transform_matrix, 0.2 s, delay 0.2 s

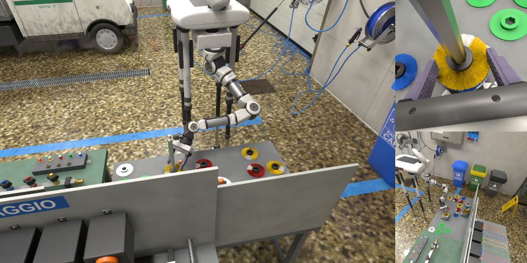R 700 -334 106, 56 -56 -62, -71 -71 0, 72. Base. Camera 1588 -380 1079, -75 15 -65, 21 98 -2
matrix: 0.434 -0.709 0.556 0.700 -0.436 -0.705 -0.560 -0.334 0.788 0.001 -0.615 0.106; gripper: 0.072
base: 0.000 0.000 0.000

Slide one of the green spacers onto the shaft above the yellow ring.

matrix: 0.384 -0.780 0.494 0.634 -0.479 -0.626 -0.616 -0.368 0.789 0.000 -0.614 0.118
